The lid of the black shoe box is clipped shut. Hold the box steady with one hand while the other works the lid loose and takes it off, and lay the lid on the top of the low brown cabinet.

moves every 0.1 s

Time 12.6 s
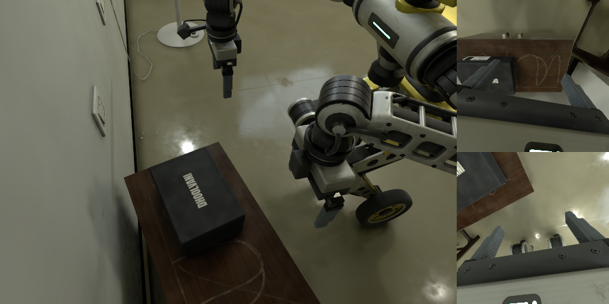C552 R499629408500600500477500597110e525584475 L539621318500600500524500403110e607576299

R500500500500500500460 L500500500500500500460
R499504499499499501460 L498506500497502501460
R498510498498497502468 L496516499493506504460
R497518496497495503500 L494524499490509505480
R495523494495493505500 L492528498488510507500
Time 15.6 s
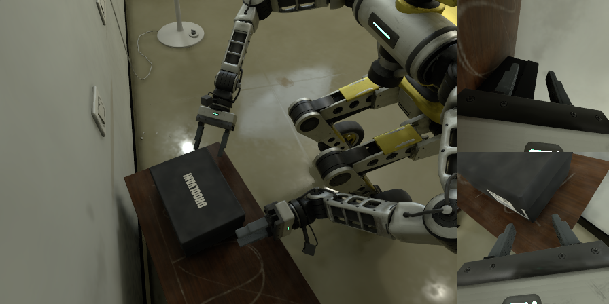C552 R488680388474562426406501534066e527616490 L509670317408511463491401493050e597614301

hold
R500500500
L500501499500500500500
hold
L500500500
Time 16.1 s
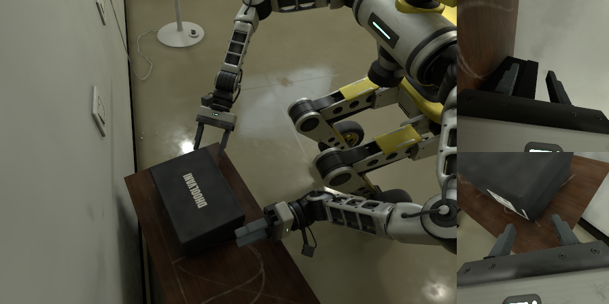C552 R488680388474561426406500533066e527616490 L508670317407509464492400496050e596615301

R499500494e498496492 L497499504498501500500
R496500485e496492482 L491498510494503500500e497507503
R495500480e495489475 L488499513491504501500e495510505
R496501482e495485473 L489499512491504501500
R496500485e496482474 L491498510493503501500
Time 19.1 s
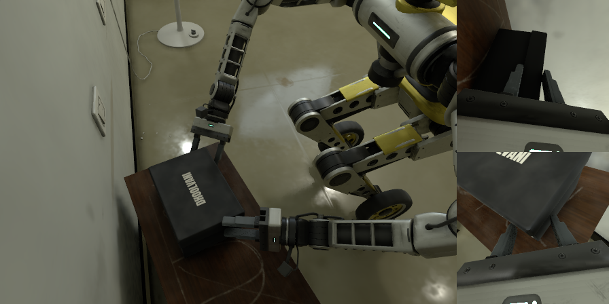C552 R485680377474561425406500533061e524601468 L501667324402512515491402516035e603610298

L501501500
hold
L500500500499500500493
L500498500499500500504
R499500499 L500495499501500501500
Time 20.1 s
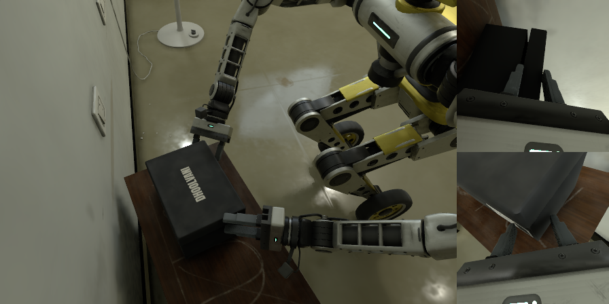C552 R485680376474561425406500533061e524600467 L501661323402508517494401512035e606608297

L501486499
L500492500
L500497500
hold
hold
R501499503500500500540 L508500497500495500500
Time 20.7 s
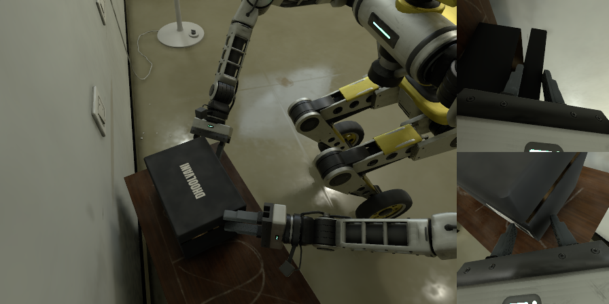C552 R485680376474562425406500533061e524600466 L501657323402507517494401511035e608606297

R502497507500500500540 L517500494500489501500
R503496511500500500531 L525500490501485501500
R504495513 L529500486501483500500
R506492517 L530500485500482500500
R507490520e500502531 L529500486500482500500
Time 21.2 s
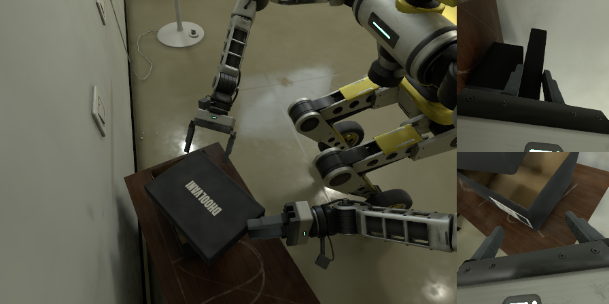C552 R487677384474562426406500533110e523602478 L516657316401507487492401508035e617607295

R507488520e501497528 L528500487500482501500
R507486519e502494526 L527500487500481501500
R506484519e503490524 L526500488500481500500e499501500
R506484518e503488522 L525500489500482500500
R505486516e503487516 L523500489500482501500
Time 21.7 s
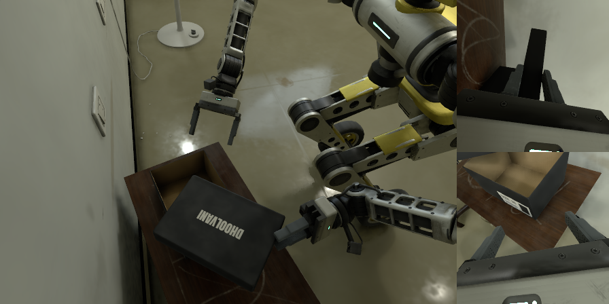C552 R490669394474561426406500533110e525599492 L530657310411507454490401505035e619608295

R505488513e503488513 L521501489500481500500
R504490510e503489511 L520499489500481500500
R503493506e502494507 L519499489500481500500
R501496503e501496503 L517500490500482500500
Re500499500 L516501490500482501500
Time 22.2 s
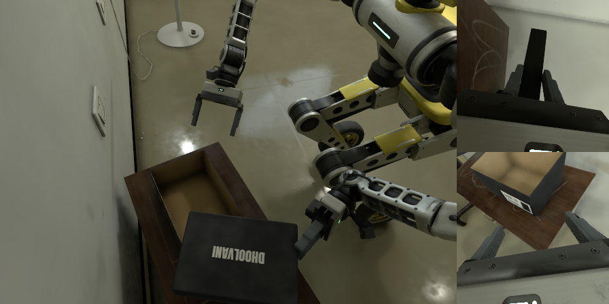C552 R492665397474561426406500533110e526594497 L539657304430507429488401501035e613611296

L513502493500481501500
L508504497500482500500
L503507502500486499500e484519508
L500508503500490500500e494525509
L497509506500493500500e504534511
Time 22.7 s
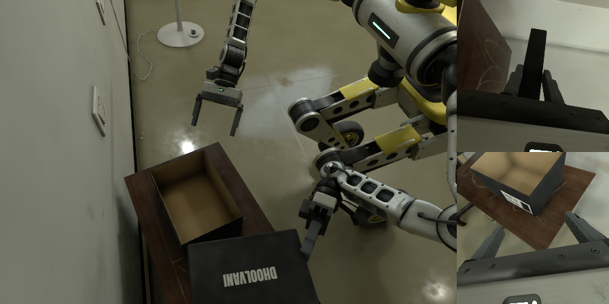C552 R492665398474562426406500533110e526594497 L543661304454508412488401498034e605620300

L497508506500493500500e514542514
L500514504500491499500e515547520
L498522505499489499500e508548527
L497530506499491499500e503543529
L498533504500496499500e507532524
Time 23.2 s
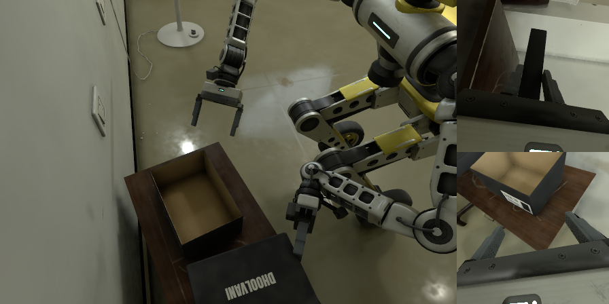C552 R492665397474562426406500533110e526594497 L542672307469508405486401496034e610644312

L500531501501500499500e510523518
L500526500e509517514
L500520500501500499500e505512511
L499514500
L500508500
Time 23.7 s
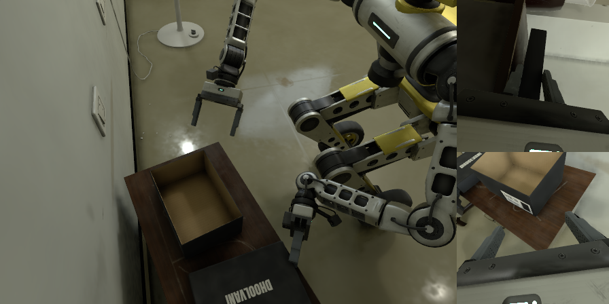C552 R492665397474562426406500533110e526594497 L542683306469510405485401495034e613652319

hold
hold
hold
L499496500500500498513
L498494500501500496500
L499499500503500491500
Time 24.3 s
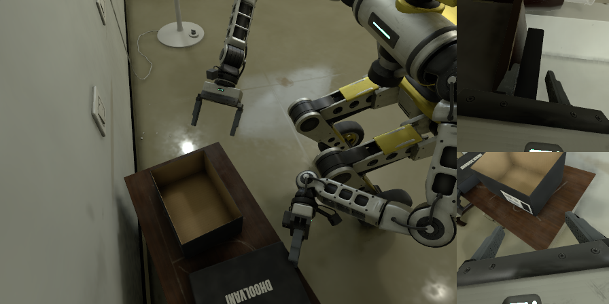C552 R492665397474562426406500533110e526594497 L541682307469511405482402494047e613652319

L500499500504500489500
L503499501504500488500
L508498502504500489500
L514493504504500490500
L518487506503500491540e512495494
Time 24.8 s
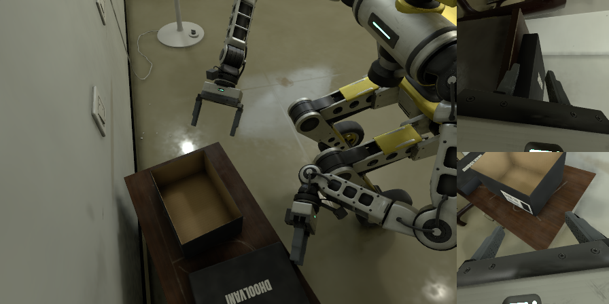C552 R492665397474562426406500533110e526594497 L544681307473523407464407488047e615650316

L519478507502500492540e515498497
L518472507502500493540e518503501
L513474504502500495524e517508506
L508480502501499497500e513510509
L504489501e507507507
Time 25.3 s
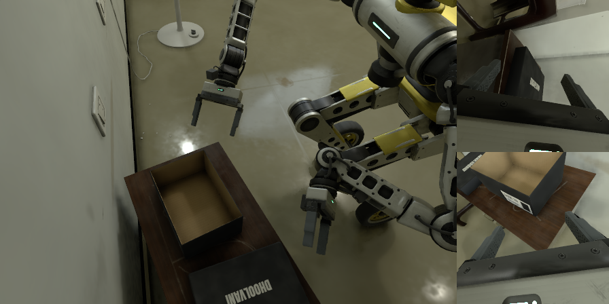C552 R492665397474562426406500533110e526594497 L553669310476531408452414484110e623651317

hold
L500500500
hold
hold
hold
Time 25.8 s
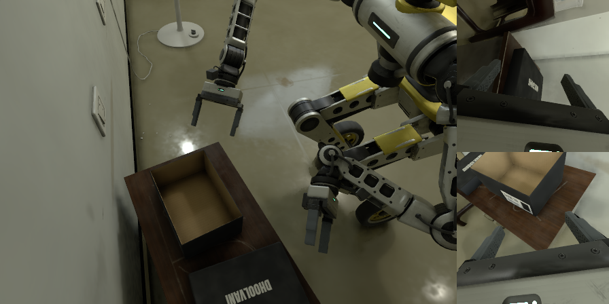C552 R492665397474562426406500533110e526594497 L553668310476531408452414484110e623652318

hold
hold
hold
hold
hold
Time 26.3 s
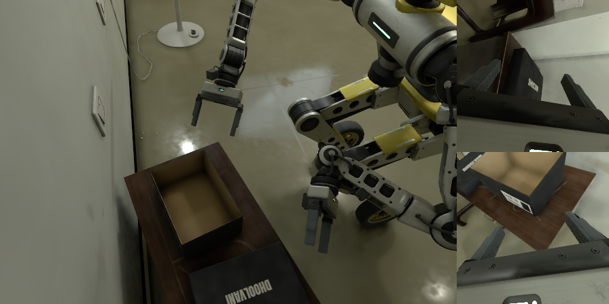C552 R492665397474562426406500533110e526594497 L553668310476530408452414484110e623652318

done
